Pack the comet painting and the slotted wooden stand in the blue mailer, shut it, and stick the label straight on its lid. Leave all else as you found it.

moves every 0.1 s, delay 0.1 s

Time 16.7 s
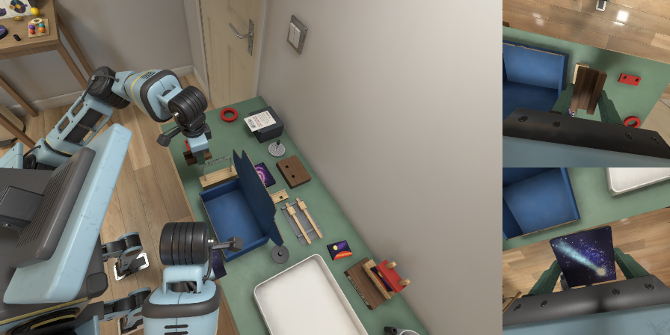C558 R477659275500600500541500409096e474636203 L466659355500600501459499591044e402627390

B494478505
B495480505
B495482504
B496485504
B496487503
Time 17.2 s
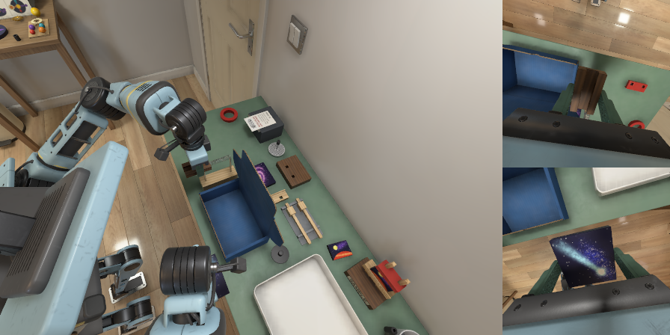C558 R480659265500600500543500410096e477636195 L467659344500600501457499590044e402627380

B497489502
B498492502
B499495502
B499497501
hold
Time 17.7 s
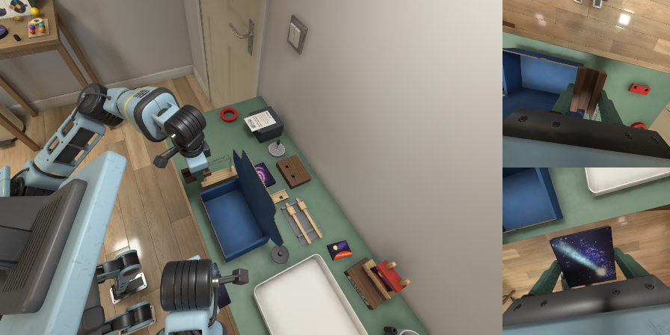C558 R480659262500600500544500410096e478636191 L467659341500600501456499590044e401627376

hold
hold
hold
hold
L518517491500500500496
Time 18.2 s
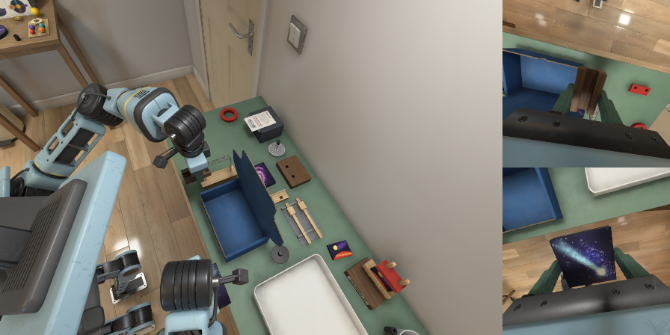C558 R480659262500600500544500410096e478636191 L467659341500600501457499590044e401627376

L536534483
L545540479
L543535480
L529524486
L515513493
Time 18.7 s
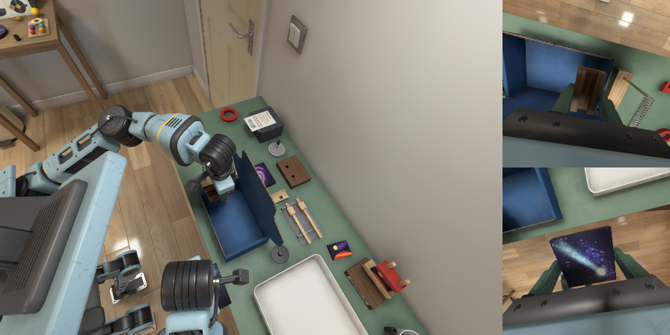C558 R480659262500600500544500410096e478636191 L486677332499600500457499590044e417637363

L506504498
hold
hold
hold
L500513501499501500500
L500527501
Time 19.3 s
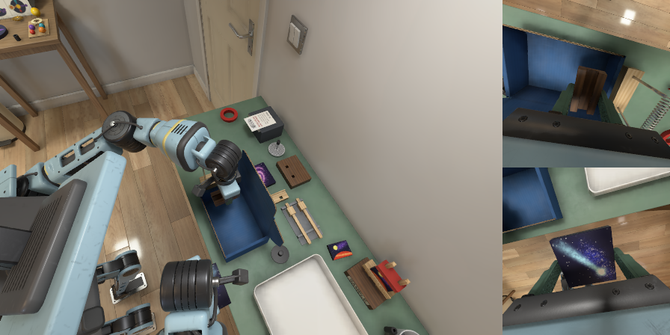C558 R480659262500600500544500410096e478636191 L488680332500600500457500590044e418639362

L500534501e500512509
L500534501
L500535500
L500534500
L500525500
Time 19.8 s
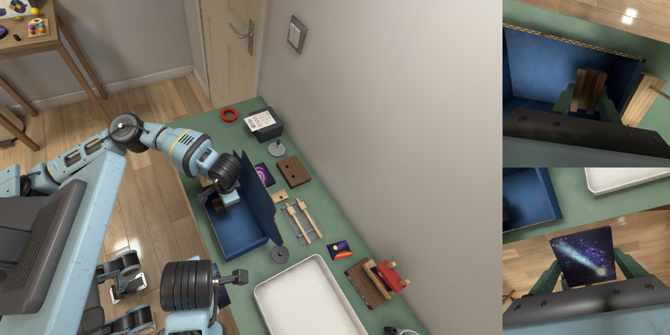C558 R480659262500600500544500410096e478636191 L488697332500600500457500590044e419647367

L500514500500500500510
L500506500500500500505
hold
hold
hold
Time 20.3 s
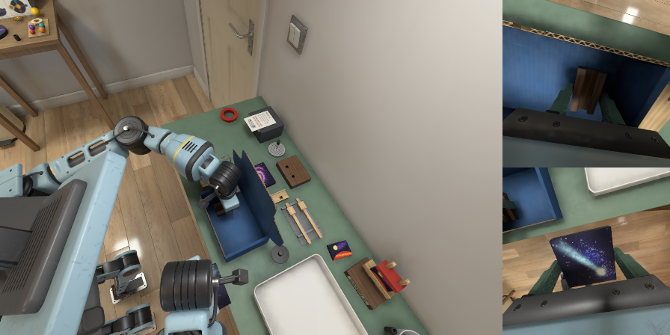C558 R480659262500600500544500410096e478636191 L488703332500600499457500590049e419649367

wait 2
L498474499
L496448498
L495437498
R501501504 L494440500500499500500e494470489
R510506524 L491445507499495500500
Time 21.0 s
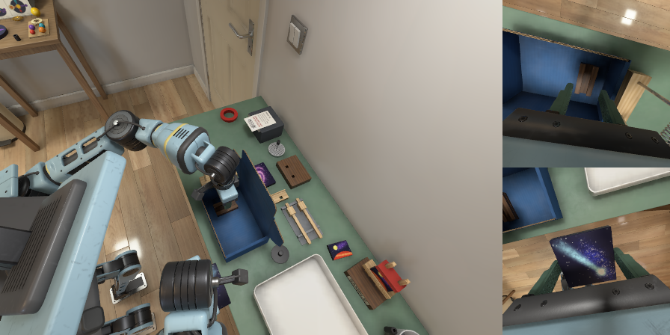C558 R480659262500600500544500410096e478636192 L486678332500600499457501590049e417637364

R518511545 L487453513497490499497
R521514556 L484466520494481498500
R521514558 L482475523492473498497
R521516556e501502552 L482481526492470498500
R521519555e498504552 L483484528492470498497
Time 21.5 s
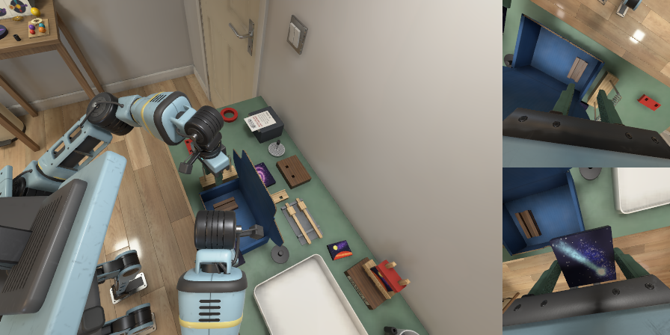C558 R491668293500600500544500410096e481637218 L476659344507599489422513562039e405630374

R521524553e496508552 L488486530491470498500
R519527548501500500500 L495488531490470498500
R514521533 L503492531489470500500e485501514
R507511517 L510493530488471502500
R503504506 L518495529488472502500
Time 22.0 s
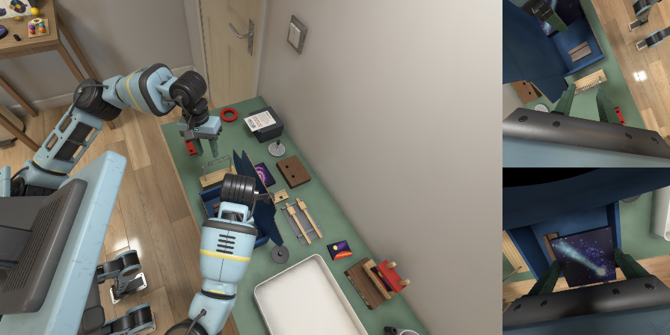C558 R498678312500600500544500410096e478642239 L476653360518595475402521507039e395630384

L524497531488471502500
L527498532487472503500
L526498530488473502500
R500499499 L518499521492481501500
L510499511496490501500
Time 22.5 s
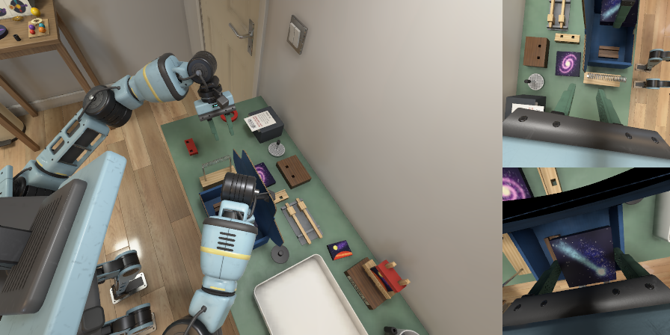C558 R498678312500600500544500410096e478642239 L488652375528590467409514462039e402633380

hold
hold
hold
L500500501
hold
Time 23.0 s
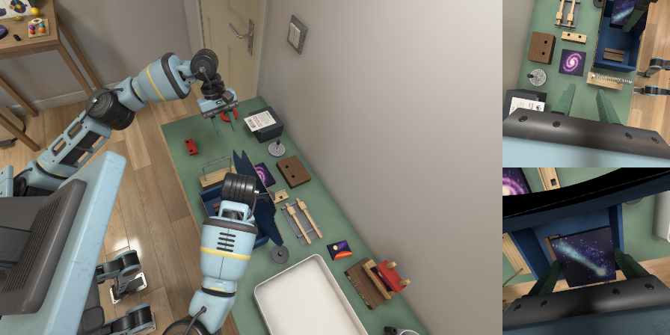C558 R498678312500600500544500410096e478642239 L489652376528590467410513459039e404633378

hold
R500513502
R499528503
R499536502
R500536501
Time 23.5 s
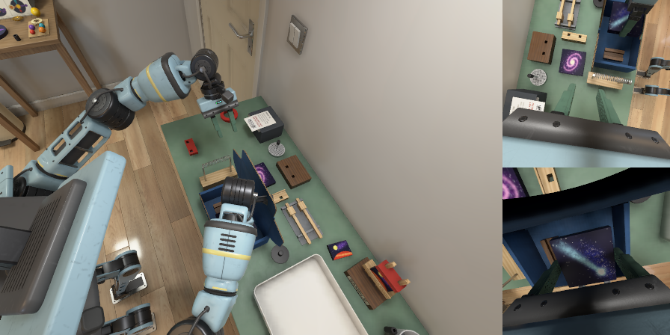C558 R498688313500600500544500410096e480647238 L489652376528590467410513459039e404633378

R500537501e505515496
R500535500
R500525500
R500515500499501500512
R500506500
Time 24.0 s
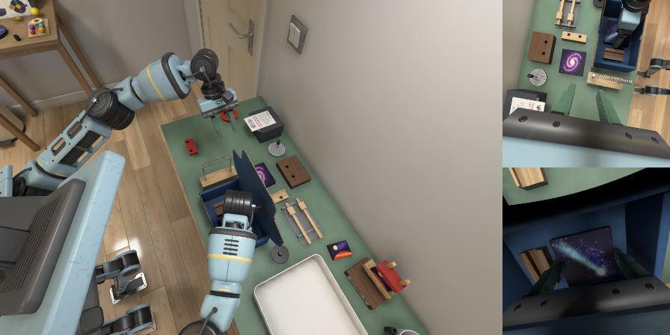C558 R498703313500600500543500410104e482654237 L489652376528590467410513459039e404633378

R499502500500500500500
hold
hold
hold
R499474500
R497448498
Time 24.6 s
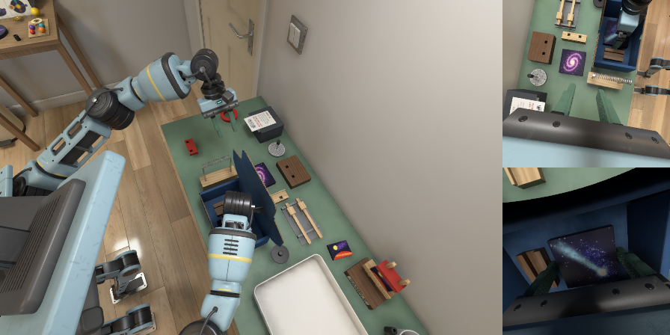C558 R498703312500600499543500410108e482653237 L489652376528590467410513459039e404633378

R496438495e492469502
R498442492500498500488e491470500
R503451486502490499500e495477490
R506461478504482498473e500483478
R509470471506475497500
